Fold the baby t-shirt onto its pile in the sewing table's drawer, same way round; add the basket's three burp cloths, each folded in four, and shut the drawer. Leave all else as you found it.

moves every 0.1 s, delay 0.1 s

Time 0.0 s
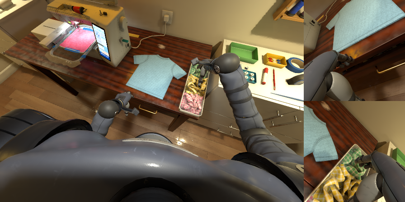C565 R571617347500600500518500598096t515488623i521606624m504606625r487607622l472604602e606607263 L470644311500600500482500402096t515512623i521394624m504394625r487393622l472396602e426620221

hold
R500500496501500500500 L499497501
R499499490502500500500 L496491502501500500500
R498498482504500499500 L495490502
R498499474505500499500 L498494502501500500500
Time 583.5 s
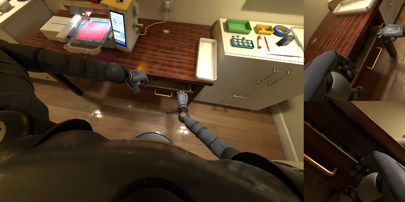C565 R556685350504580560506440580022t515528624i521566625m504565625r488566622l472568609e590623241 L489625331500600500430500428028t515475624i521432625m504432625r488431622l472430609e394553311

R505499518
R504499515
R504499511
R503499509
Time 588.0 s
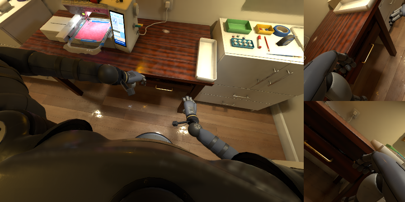C565 R559666321502587550503450587071t515504624i521589625m504589625r488590622l472592608e611611220 L484625329500600500430500429070t515496624i521411625m504411625r488410622l472408608e389553307

R502489491499500500500 L499500499
R501492494499500500500
hold
hold
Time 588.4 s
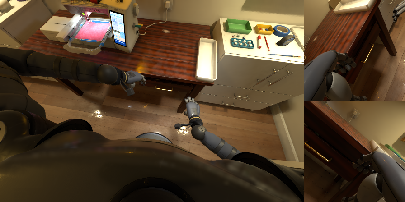C565 R560660316502588548503452588071t515504624i521589625m504589625r488590622l472592608e615607218 L484625329500600500430500428070t515496624i521411625m504411625r488410622l472408608e389553306

R500500500
hold
hold
hold
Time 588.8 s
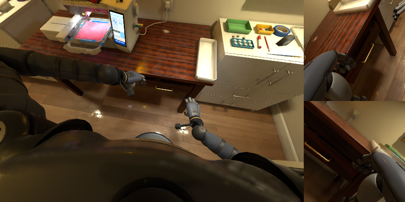C565 R560660316502588548503452588071t515504624i521589625m504589625r488590622l472592608e615607217 L484625329500600500430500428070t515496624i521411625m504411625r488410622l472408608e389553306

hold
hold
hold
hold
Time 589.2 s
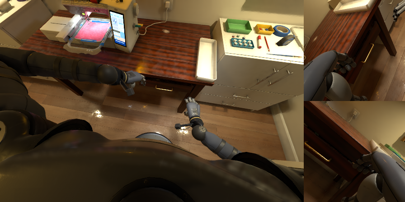C565 R560660316502588548503452588071t515504624i521589625m504589625r488590622l472592608e615607217 L484625329500600500430500428070t515496624i521411625m504411625r488410622l472408608e389553306

done
